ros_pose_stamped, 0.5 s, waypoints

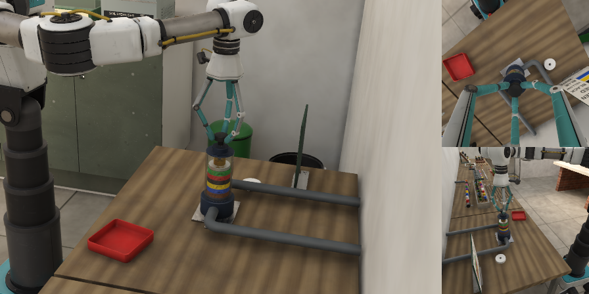R 603 -88 210, 0 0 -100, 87 49 0, 28, tips 0 -20 199, 17 9 199, -18 10 199. Base. Camera 918 -1272 739, -23 88 -41, 96 28 5
pose: {position: {x: 0.6030, y: -0.0883, z: 0.2096}, orientation: {x: 0.507, y: 0.862, z: 0.000, w: 0.001}}
gripper: {position: 0.0275}
thumb: {thumb_x: 0.0000, thumb_y: -0.0205, thumb_z: 0.1991}
index: {index_x: 0.0170, index_y: 0.0094, index_z: 0.1992}
middle: {middle_x: -0.0181, middle_y: 0.0097, middle_z: 0.1992}
base: {forward: 0.0000, left: 0.0000, turn_left: 0.000}

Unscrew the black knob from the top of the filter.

pose: {position: {x: 0.6035, y: -0.0888, z: 0.2100}, orientation: {x: 0.718, y: 0.696, z: 0.001, w: 0.000}}
gripper: {position: 0.0318}
thumb: {thumb_x: 0.0000, thumb_y: -0.0236, thumb_z: 0.1993}
index: {index_x: 0.0185, index_y: 0.0102, index_z: 0.1995}
middle: {middle_x: -0.0203, middle_y: 0.0108, middle_z: 0.1994}
base: {forward: 0.0000, left: 0.0002, turn_left: 0.000}
